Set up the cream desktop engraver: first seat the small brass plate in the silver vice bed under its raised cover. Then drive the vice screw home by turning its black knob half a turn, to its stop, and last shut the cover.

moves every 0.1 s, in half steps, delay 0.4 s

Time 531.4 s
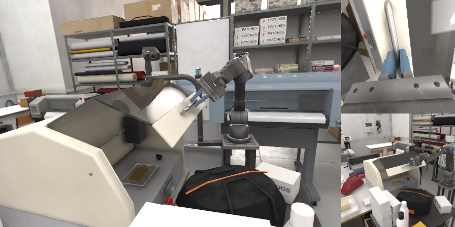C515 R515547431422563491437425521012

R465620507495502479500
R458618507495502479500
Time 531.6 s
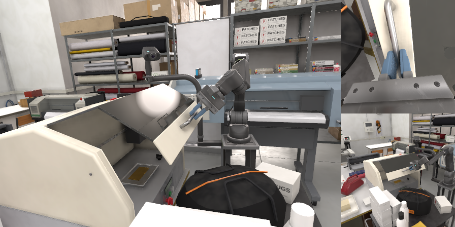C515 R514559431426567491433429522012

R455610508496502482505
R454600510496504482500
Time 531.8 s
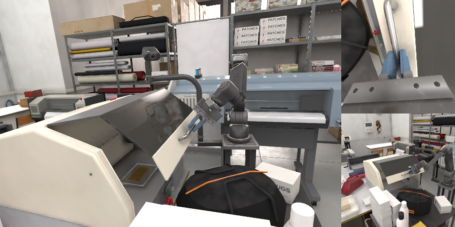C515 R512571432430571492430433524012

R457584509497504485500
R462570507496502487500
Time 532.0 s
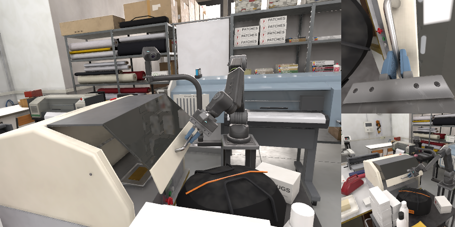C515 R508583433434575492426438525012

R470554505496502491500
R477542501497502494500
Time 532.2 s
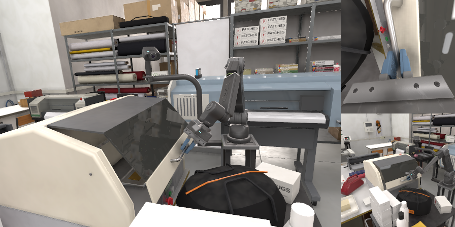C515 R503593435438578492423442526012

R484532501497502494500
R488524498
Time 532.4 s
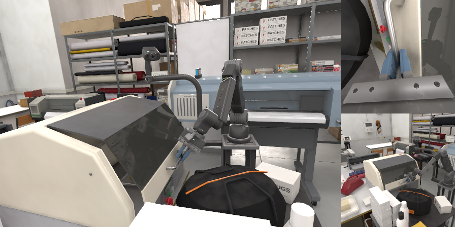C515 R499600436442581492420445526012

R490520497
R492518498497502496500
